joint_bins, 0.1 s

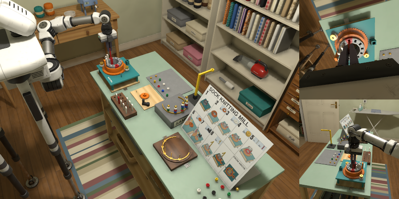R joints -81 110 76 105 67 97 -118, 656 182 195, 0 -1 -100, 100 0 0, 5. Torso joints 547. Base. Camera 179 -1167 1083, 36 62 -69, 86 -50 0

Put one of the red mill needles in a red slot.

128 128 128 129 128 127 128 1 128 128 128 128
